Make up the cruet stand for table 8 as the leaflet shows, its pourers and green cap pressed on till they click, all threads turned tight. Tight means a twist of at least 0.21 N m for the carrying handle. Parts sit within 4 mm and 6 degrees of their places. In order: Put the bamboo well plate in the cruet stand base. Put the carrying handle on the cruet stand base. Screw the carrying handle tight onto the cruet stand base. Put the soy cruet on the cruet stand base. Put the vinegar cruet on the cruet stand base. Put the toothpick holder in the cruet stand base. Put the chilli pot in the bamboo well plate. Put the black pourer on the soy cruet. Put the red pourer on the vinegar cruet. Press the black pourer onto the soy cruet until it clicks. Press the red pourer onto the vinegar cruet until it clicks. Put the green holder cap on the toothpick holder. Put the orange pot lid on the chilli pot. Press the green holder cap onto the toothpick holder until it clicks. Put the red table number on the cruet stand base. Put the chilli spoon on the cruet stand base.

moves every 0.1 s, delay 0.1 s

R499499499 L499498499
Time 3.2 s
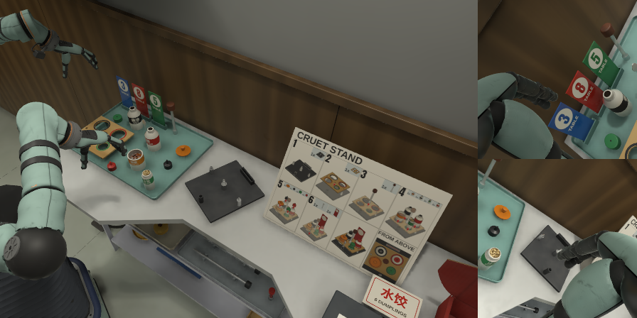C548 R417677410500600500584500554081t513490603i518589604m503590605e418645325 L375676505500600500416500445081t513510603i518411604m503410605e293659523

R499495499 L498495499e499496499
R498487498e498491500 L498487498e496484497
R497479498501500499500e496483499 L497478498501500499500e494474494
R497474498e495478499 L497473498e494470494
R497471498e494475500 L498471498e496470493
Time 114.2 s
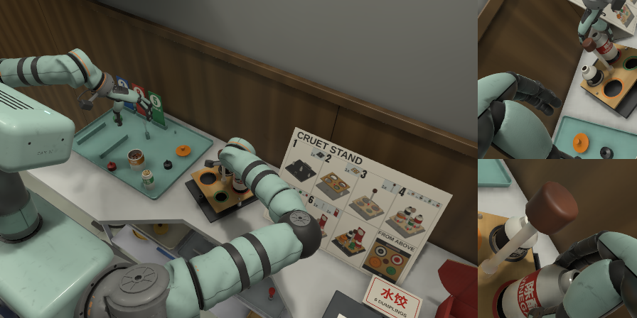C548 R505716431499600499524501597041t513512604i518566605m503566606e532658342 L432671440500600499406500465065t513499605i518422605m504422605e338642439

R500503499500500496500
R500505499
R500504499500500499500
R500504499
R500504499
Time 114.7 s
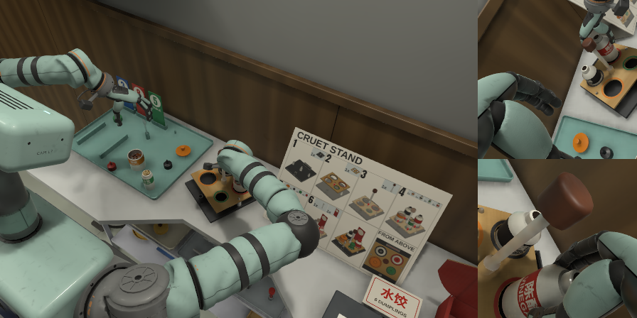C548 R505719431503600499524500597041t513512604i518566605m503566606e531660343 L432671440500600499406500465065t513499605i518422605m504422605e338642439

R500506498
R499507498
R499508499
R500508499
R500508499
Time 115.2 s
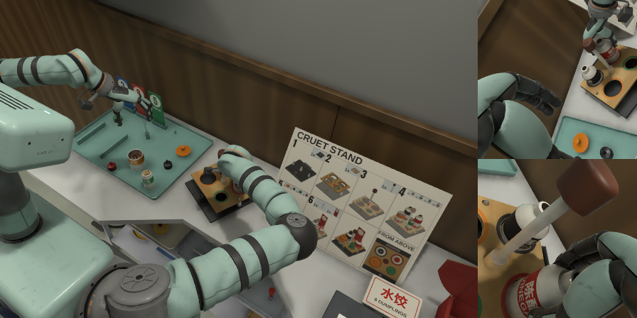C548 R505723431503600499524500597041t513512604i518566605m503566606e531662343 L432671440500600499406500465065t513499605i518422605m504422605e338642439

R500508499
hold
hold
hold
R500499499t501517497i499489498m500493498
Rt500506500i500496500m500498500
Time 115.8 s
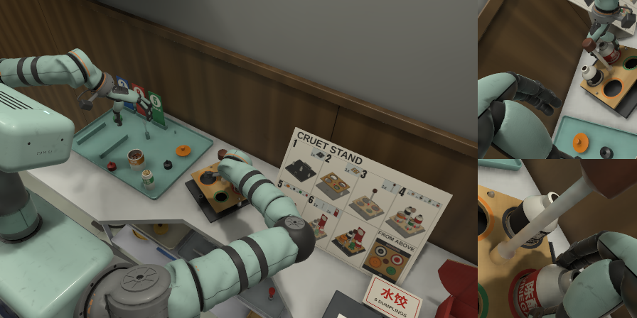C548 R505727431503600499524500597041t513512604i518566605m503566606e530665343 L432671440500600499406500465065t513499605i518422605m504422605e338642439

Rt500499500i500501500m500501500
Rt500499500i500502500m500502500
Rt500499500i500502500m500502500
Rt500499500i500502500m500503500
Rt500495500i500505500m500505500
Rt500491500i500510500m500510500
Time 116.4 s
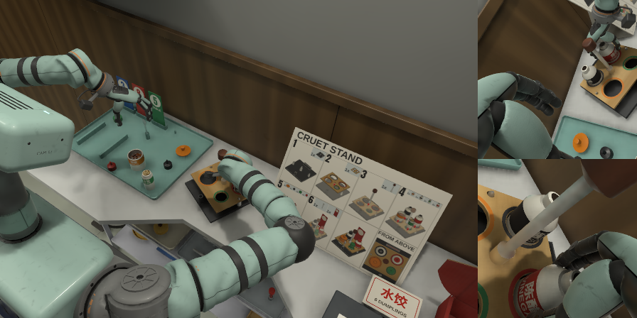C548 R505727431503600499524500597049t513508605i518569605m503570606e530665343 L432671440500600499406500465065t513499605i518422605m504422605e338642439

hold
Rt500496500i500505500
R499497498m500501500
R500488498e501491501
R500476499
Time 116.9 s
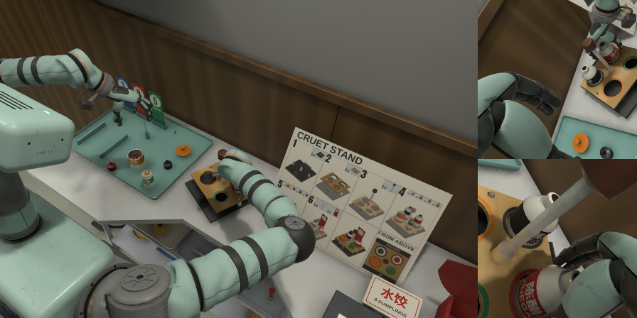C548 R505726431503600499524500597065t513501605i518578605m503578606e530665343 L432671440500600499406500465065t513499605i518422605m504422605e338642439

R500466498
R499460495
R499458488500498500500
R500459480500496500500
R500461471500495501500
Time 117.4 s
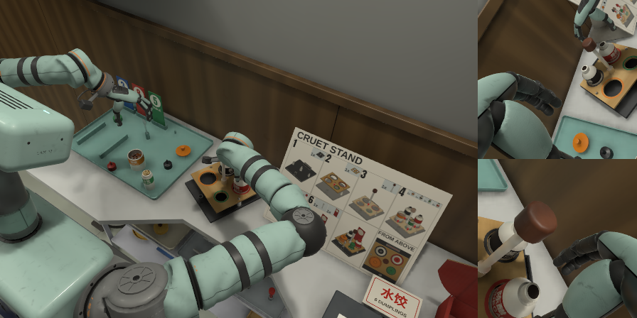C548 R505707428503600499522500598064t513501605i518578605m503578606e533653341 L432671440500600499406500465065t513499605i518422605m504422605e338642439

R500463465500494501500
R499465463499493501500
R499465462499493501500
R499465462500493501500
R499465462500493501500
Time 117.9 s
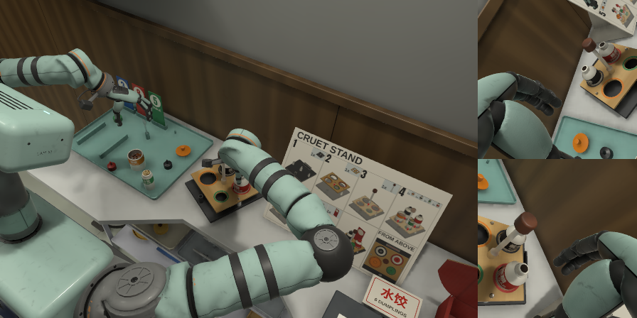C548 R505687409502600500510499599064t513501605i518578605m503578606e539641323 L432671440500600499406500465065t513499605i518422605m504422605e338642439

R499466463499493501500
R499469466499493501500
R500475473499495501500
R500482481499497501500
R499490490
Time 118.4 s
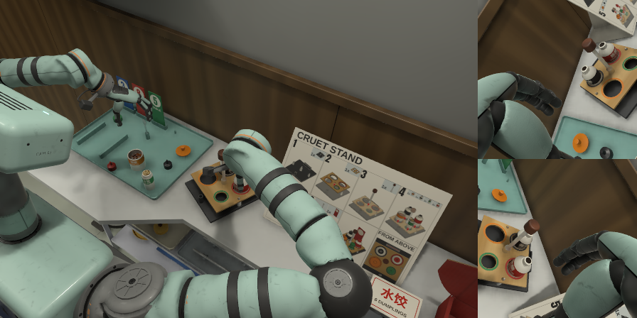C548 R505672392501600500499500600064t513501605i518578605m503578606e540631304 L432671440500600499406500465065t513499605i518422605m504422605e338642439

hold
hold
hold
B500501500
B500508500
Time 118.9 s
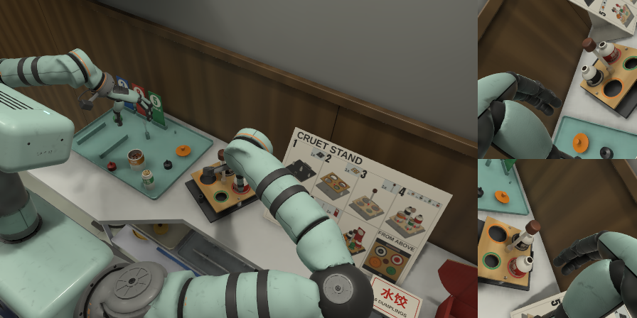C548 R505670391500600500498500600064t513501605i518578605m503578606e539630301 L432671440500600499406500465065t513499605i518422605m504422605e338642439

B500521500
B501535500
B502547500
B501555500
B501557500
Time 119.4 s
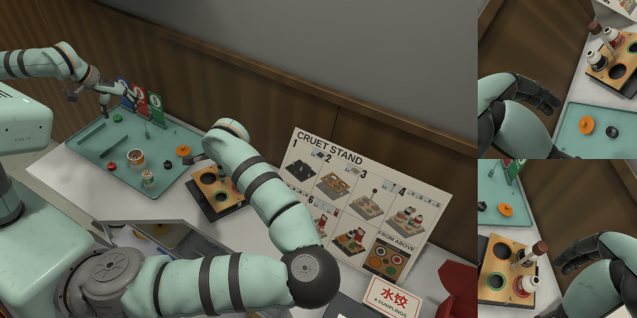C548 R491670400500600500499500600064t513501605i518578605m503578606e528630310 L418671450500600500406500465065t513499605i518422605m504422605e325642447

B501555500
L503498495501500500500 B501548499
B501538499
B501525500
hold
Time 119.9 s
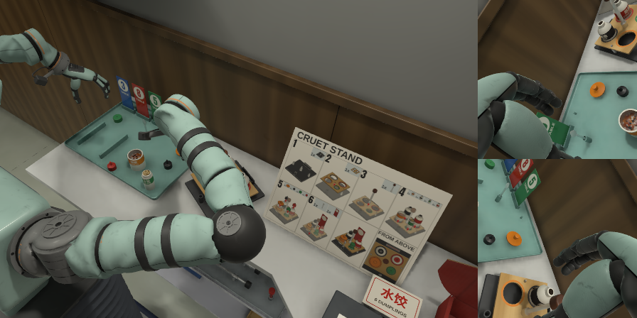C548 R468670416501600499499501600064t513501605i518578605m503578606e505630325 L396671465501600500406501465065t513499605i518422605m504422605e304642463

hold
hold
hold
hold
hold
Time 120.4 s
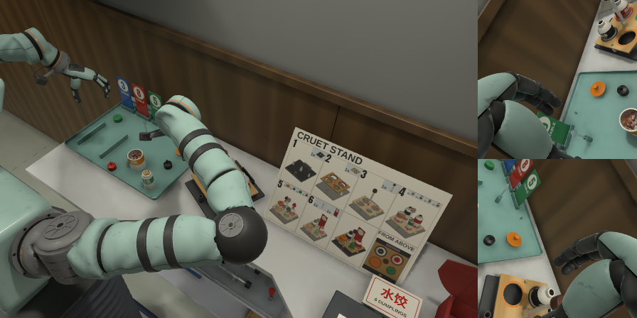C548 R469671415500600500499500600064t513501605i518578605m503578606e503630326 L397671465500600500406500465065t513499605i518422605m504422605e302642465

L497499501
hold
hold
L508506492t500498500i500502500m500503500
L516515486500499500500t500495500i500504500m500505500
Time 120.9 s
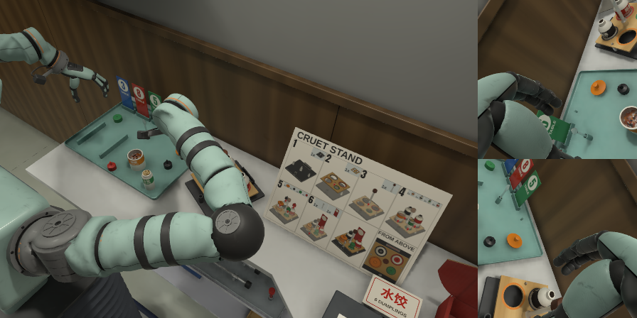C548 R469670416500600500499500600064t513501605i518578605m503578606e503630326 L397673464500600500406500465064t513499605i518423605m504423605e303643465

L523522481500498500500i500504500
L528527477500497500500t500489500i500506500
L531530474500497500500t500499500i500501500
L532531473500497500500
L532531473i500499500
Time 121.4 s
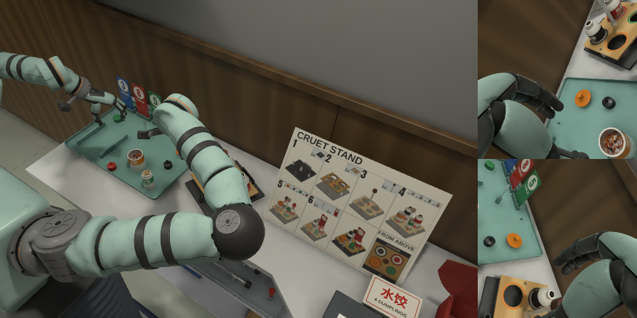C548 R469671416500600500499500600064t513501605i518578605m503578606e503630327 L411687454499600500408499461052t513492605i518428605m504427605e318650470

L532531473501498499500
L532530474501497499500
L530531475500497500500
L523534480
L514535487500499499500
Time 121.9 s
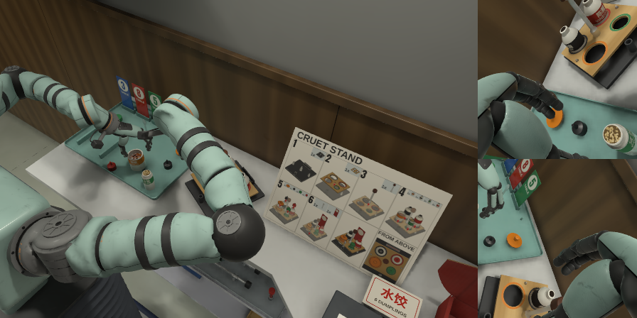C548 R469671416500600500499500600064t513501605i518578605m503578606e503630326 L429705440499600500410499456055t513494605i518427605m504427605e343663470

L505531494
L500524499
L498512500
L498503500
hold
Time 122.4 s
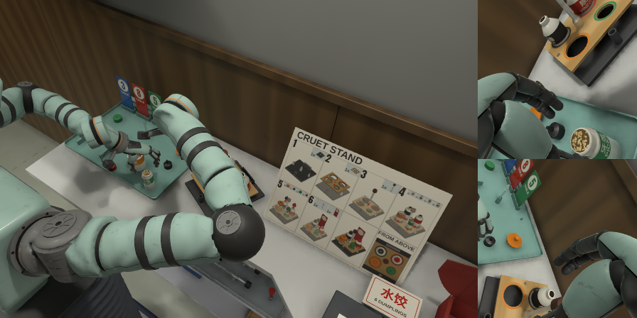C548 R469670416500600500499500600064t513501605i518578605m503578606e503630326 L432718438500600500410500456055t513495605i518427605m504427605e347674466

hold
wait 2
L498498501
hold
hold
L499499500
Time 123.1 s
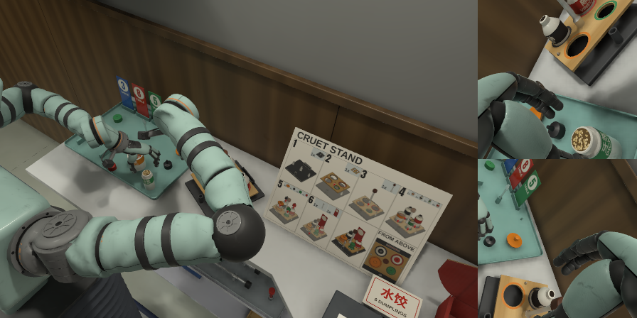C548 R469671416500600500499500600064t513501605i518578605m503578606e503630326 L431718438500600500410500456055t513495605i518427605m504427605e346674466

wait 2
L498506499
L498513499
L498518499
L498521499
L499518499
